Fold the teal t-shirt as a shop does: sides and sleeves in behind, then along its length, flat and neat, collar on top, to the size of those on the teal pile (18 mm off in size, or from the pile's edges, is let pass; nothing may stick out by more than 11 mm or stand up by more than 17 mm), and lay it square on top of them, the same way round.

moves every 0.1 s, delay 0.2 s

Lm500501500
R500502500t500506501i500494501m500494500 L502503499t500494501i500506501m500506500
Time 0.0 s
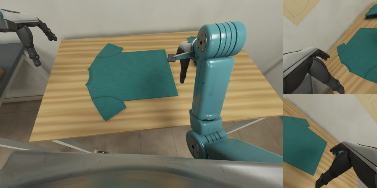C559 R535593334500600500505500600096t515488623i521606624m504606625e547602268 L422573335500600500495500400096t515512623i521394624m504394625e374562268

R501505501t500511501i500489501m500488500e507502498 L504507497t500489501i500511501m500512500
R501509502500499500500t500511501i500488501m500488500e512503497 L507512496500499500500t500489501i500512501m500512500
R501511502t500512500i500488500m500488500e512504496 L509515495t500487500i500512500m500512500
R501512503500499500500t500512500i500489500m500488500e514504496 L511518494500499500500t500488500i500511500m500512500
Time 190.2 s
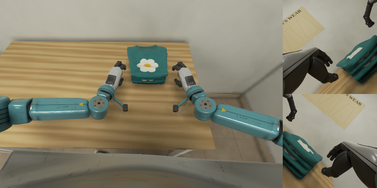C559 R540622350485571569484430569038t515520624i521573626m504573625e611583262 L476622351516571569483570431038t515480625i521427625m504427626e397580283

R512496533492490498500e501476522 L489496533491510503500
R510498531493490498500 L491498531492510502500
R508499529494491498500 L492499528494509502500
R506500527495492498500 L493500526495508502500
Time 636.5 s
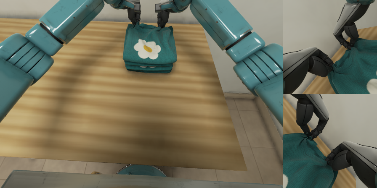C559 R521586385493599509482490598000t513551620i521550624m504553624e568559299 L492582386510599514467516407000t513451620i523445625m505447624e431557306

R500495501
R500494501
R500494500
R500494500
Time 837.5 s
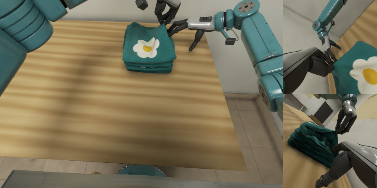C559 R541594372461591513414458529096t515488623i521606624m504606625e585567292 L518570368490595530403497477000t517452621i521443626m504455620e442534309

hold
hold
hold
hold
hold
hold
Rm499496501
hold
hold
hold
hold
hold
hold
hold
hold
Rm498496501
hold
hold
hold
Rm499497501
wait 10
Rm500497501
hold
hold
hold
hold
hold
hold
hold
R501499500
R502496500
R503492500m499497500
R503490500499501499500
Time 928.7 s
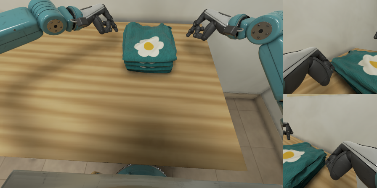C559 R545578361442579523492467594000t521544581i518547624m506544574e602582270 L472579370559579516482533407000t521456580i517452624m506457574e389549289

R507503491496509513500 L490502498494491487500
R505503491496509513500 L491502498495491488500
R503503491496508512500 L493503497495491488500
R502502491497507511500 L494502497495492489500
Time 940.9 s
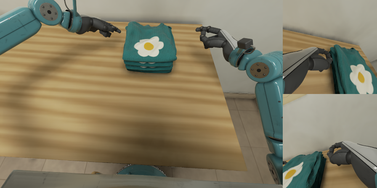C559 R548581350421548538537489592000t533578594i529610621m505540564e597598249 L473583362583552482505461408000t533422594i529390621m505460564e391554290

hold
hold
L500500499502500501500
L501499499504501503500
L501498499505501505500
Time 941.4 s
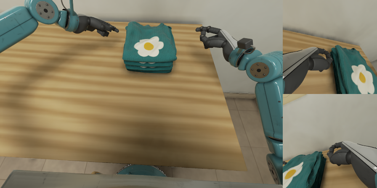C559 R548581350421548538538489592000t533578594i529610621m505540564e597598249 L472582363583553482505460408000t533422594i529390621m505460564e390554289

L502497498506501507500e498491501
L504496498507501508500
L505496498508501509500
L507496497509501509500
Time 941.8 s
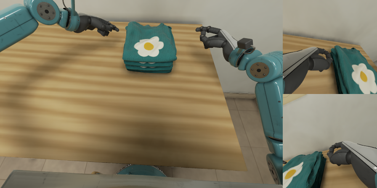C559 R548581350421548538538489592000t533578594i529610621m505540564e597598249 L472582362580558485506466406000t533422594i529390621m505460564e390552289

L509494497510501509500
L512494497508501508500
L515493497505501505500
L520492498
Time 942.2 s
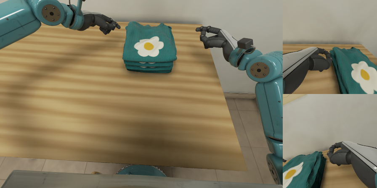C559 R548580350421548538538489592000t533578594i529610621m505540564e597598249 L475580361570571493509482402000t533422594i529390621m505460564e390549290

L522493498
L520497499
L516501499
L511506499
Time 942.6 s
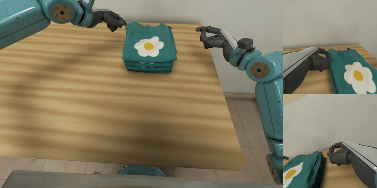C559 R548580350421548538538489592000t533578594i529610621m505540564e597598249 L483577360567574496509486401000t533422594i529390621m505460564e395548294

L507509500
L504509500
L501508500
L500507500e500499500
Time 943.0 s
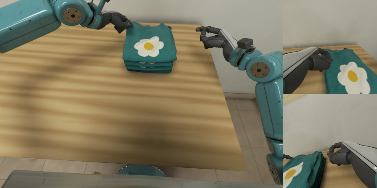C559 R548580350421548538538489592000t533578594i529610621m505540564e597598249 L488579360567574496509486401000t533422594i529390621m505460564e398550296

L500506500
L500506500
L500508500
L500507500
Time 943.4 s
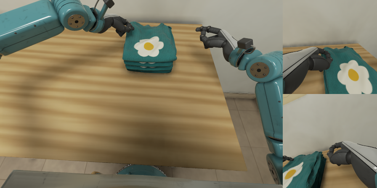C559 R548581350421548538538489592000t533578594i529610621m505540564e597598249 L488582360567574496509486401000t533422594i529390621m505460564e398550296

L500506500
L500504500
hold
L500501499
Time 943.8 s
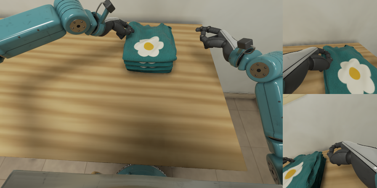C559 R548581350421548538538489592000t533578594i529610621m505540564e597598249 L488585360567574496509486401000t533422594i529390621m505460564e398552295

hold
hold
hold
L500502500
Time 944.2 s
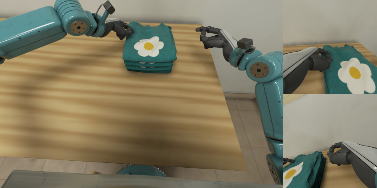C559 R548581350421548538538489592000t533578594i529610621m505540564e597598249 L488586360567574496509486401000t533422594i529390621m505460564e398552295

L500504500
hold
hold
Li499500501
hold
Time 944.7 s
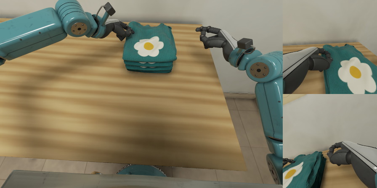C559 R548581350421548538538489592000t533578594i529610621m505540564e597598249 L488587360567574496509486401000t533422594i529390621m505460564e398552295

L500501500i498501501
hold
Li499501500
Li499501500
Li499502500
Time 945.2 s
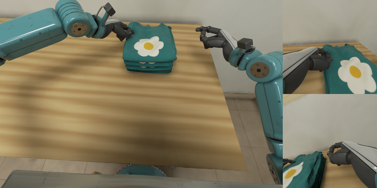C559 R548581350421548538538489592000t533578594i529610621m505540564e597598249 L488587360567574496509486401000t533422594i529389621m505460564e398553295

hold
hold
hold
Li500501500
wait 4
L500501500
L500502500i500501501
L500503500
L501503500
L501503500
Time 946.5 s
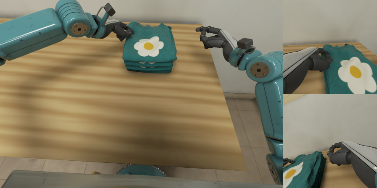C559 R548581350421548538538489592000t533578594i529610621m505540564e597598249 L488587360567574496509486401000t533422594i529390621m505460564e398553295

L500503500
hold
hold
hold
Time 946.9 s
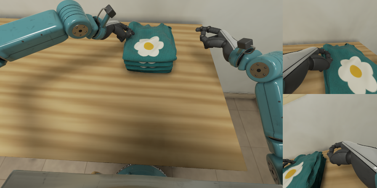C559 R548581350421548538538489592000t533578594i529610621m505540564e597598249 L488588360567574496509487401000t533422594i529390621m505460564e398553295

Li498502500
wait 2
L500499500i498501501
L500496499
L500493500499500501500
L500491500
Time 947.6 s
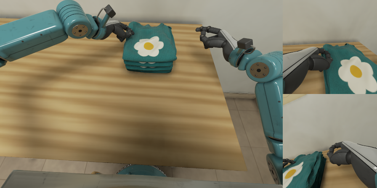C559 R548581350421548538538489592000t533578594i529610621m505540564e597598249 L488587360567574496509487401000t533422594i529390621m505460564e398553295

L500490500
L500489500i501500500
L499488502i501499499
L499489503
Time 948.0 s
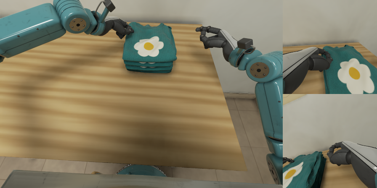C559 R548581350421548538538489592000t533578594i529610621m505540564e597598249 L488584360566575495509486401000t533422594i527391622m505460564e398551296

L499490504
L498492505
L498494505
L499495504
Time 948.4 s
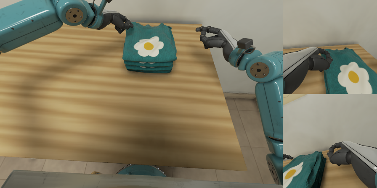C559 R548581350421548538538489592000t533578594i529610621m505540564e597598249 L488579361566575495509486401000t533422594i528390621m505460564e399549296

hold
hold
hold
R500498500497499500500 L498499499
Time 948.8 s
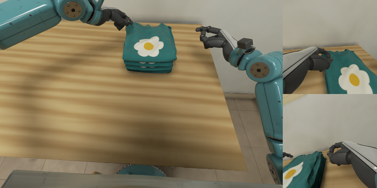C559 R548581350421548538538489592000t533578594i529610621m505540564e597598249 L487577363566575495509486401000t533422594i528390621m505460564e399548297

R500497500495498501500 L495498499
R500496499493497501500 L493497498
R499495499492496500500 L493497497
R499494499490495500500 L492497497
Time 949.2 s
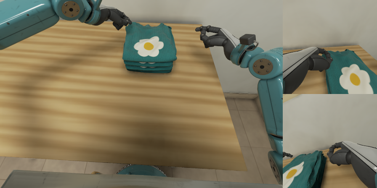C559 R548580350420549534536494593000t533578594i529610621m505540564e598597251 L486577362566575495509486401000t533422594i528390621m505460564e398548296

R499495498489495501500 L490497497
R498496497488495501500 L489498496500501499500
R497497496487494501500 L489500495500502498500
R497497495486494501500 L488502495500503497500
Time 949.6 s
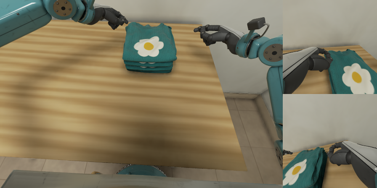C559 R547578349418552523530506595000t533578594i529610621m505540564e601592257 L483576361566575495509486401000t533422594i528390621m505460564e395548294

R497498495486494501500 L488502495501503496500
R496499495487494501500 L488503495501503496500
R495500495487494501500 L489504495501503495500e488501489
R493501494490496501500 L489505495500503496500
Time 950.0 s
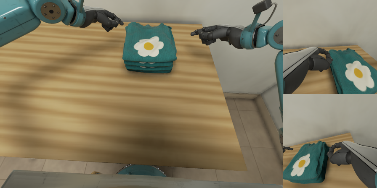C559 R546577346415553502520528594000t533578594i529610621m505540564e602587264 L477576359570571493504487401000t533422594i528390621m505460564e390549290

R491504494494497500500 L490506495500503496500
R489508494 L491506496500503496500
R488510495 L492505497501502497500
R488510495 L494504497501501498500
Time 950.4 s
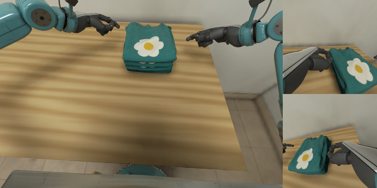C559 R543578343415552491515540591000t533578594i529610621m505540564e601585268 L473578357573567491499487401000t533422594i528390621m505460564e386550286

R490508496 L496504497500501498500
R495505498 L498503498
hold
R500500500
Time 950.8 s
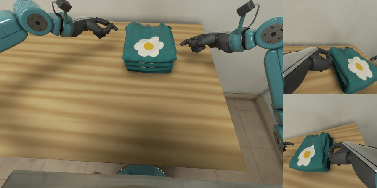C559 R538581341415552491515540591000t533578594i529610621m505540564e600587266 L471580355576565490497488401000t533422594i528390621m505460564e383551283

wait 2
R498501500
R496502499
R493502499
R492503499
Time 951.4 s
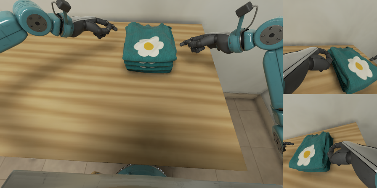C559 R538582341415552491515540591000t533578594i529610621m505540564e599587266 L471580355576564489496488401000t533422594i528390621m505460564e383551283

R492504500
R494505500
R495504500
R496504500
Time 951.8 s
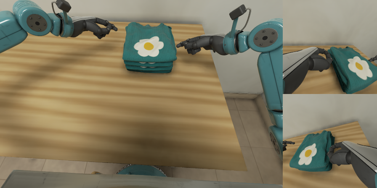C559 R534583341415552491515540591000t533578594i529610621m505540564e598589266 L471580355576564489496488401000t533422594i528390621m505460564e383551283

R497504500
R497503501
R496502501
R496501500
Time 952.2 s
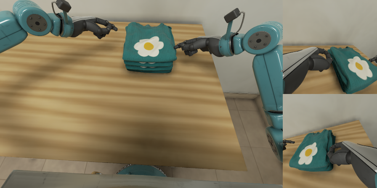C559 R533585341415552491515540591000t533578594i529610621m505540564e597589266 L471580355576564489496488401000t533422594i528390621m505460564e383551283

R496500500
R496500500
R495500500
R495500500
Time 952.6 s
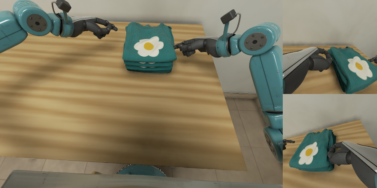C559 R531586341415552491515540591000t533578594i529610621m505540564e596590267 L471580355576564489496488401000t533422594i528390621m505460564e383551283

R495501500
R495501500
hold
R498500500
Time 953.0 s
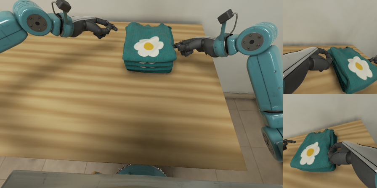C559 R529586341415552491515540591000t533578594i529610621m505540564e595590267 L471580355576564489496488401000t533422594i528390621m505460564e383551283

hold
Ri499500500
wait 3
R499501500
R499502500
R498502500
R498502500
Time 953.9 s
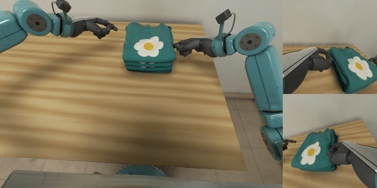C559 R528586341415552491515540591000t533578594i529610621m505540564e594590267 L471580355576564489496488401000t533422594i528390621m505460564e383551283

R497502500
R497502500i499499500
R496501500
R496501501i498499500
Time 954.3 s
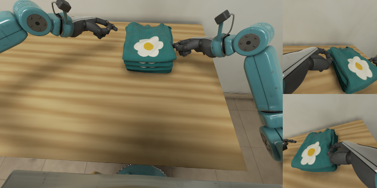C559 R528586341415552491515539591000t533578594i529610621m505540564e594590267 L471580355576564489496488401000t533422594i528390621m505460564e383551283

hold
hold
hold
R499500499
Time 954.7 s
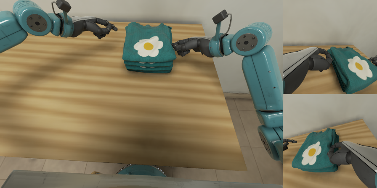C559 R527586341415552491515539591000t533578594i529609621m505540564e593590268 L471580355576564489496488401000t533422594i528390621m505460564e383551283

R500498499i498499501
R500496500i499500501
R501495501
R503496500
R505497500i501500500
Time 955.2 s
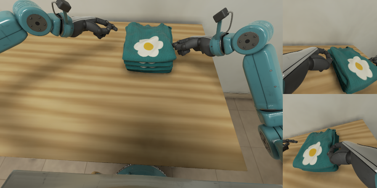C559 R527585341415552491515540591000t533578594i528610622m505540564e593590268 L471580355576564489496488401000t533422594i528390621m505460564e383551283

R506498500
R507499500
R509500499
R509500499
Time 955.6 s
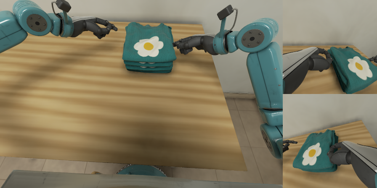C559 R529584341415552491515540591000t533578594i528610622m505540564e594589269 L471580355576564489496488401000t533422594i528390621m505460564e383551283

R510500499
R511500500
R511499500
R511498499
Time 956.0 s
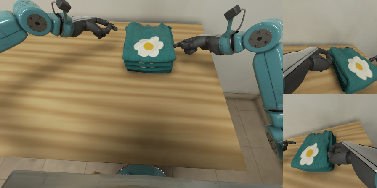C559 R533584341415552491515540591000t533578594i529610622m505540564e597589267 L471580355576564489496488401000t533422594i528390621m505460564e383551283

R512496499
R512495500
hold
R502499500
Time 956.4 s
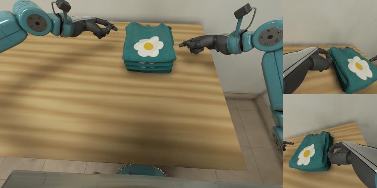C559 R537583340415552491515540591000t533578594i529610622m505540564e599588266 L471580355576564489496488401000t533422594i528390621m505460564e383551283

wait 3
Rt505503500i500506497m500499505
Rt515509497i500517490m500504534
Rt520516491i499524485m499545561
Rt518521483i498524482m499604539
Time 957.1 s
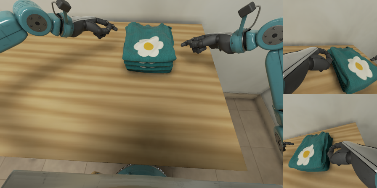C559 R539582340415552491515540591000t533578594i529611621m505540565e600587266 L471580355576564489496488401000t533422594i528390621m505460564e383551283

Rt511519480m499609505
Rt503512485m500574478
Rt499505494i500505494m500516491
Rt501498502i496493507m500494505
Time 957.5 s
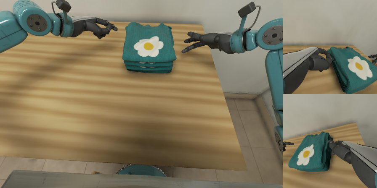C559 R539582340415552491515540591019t557598581i527637603m504626621e600587266 L471580355576564489496488401000t533422594i528390621m505460564e383551283

Rt501485510i491463524m499454520
Rt492470514i490428528m500413499
Rt479458509i494420517m502408464
Rt467454496i499439502m503440454
